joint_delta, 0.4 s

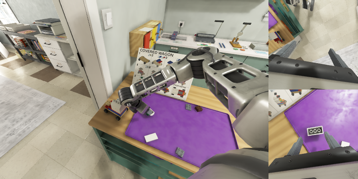R joints 84 32 -116 102 -120 92 150, 429 -235 86, 16 -54 -83, -95 -32 2, 73. L joints 132 63 -102 109 -63 108 -132, 359 291 422, 0 0 -100, 0 100 0, 110. Torso joints 459. Base. Head -24 42. Camera 116 -34 559, 68 -30 -67, -41 -91 0

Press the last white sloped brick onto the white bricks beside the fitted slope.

R465431452447461561583500 L499501499502499498501500 T501 B500500500
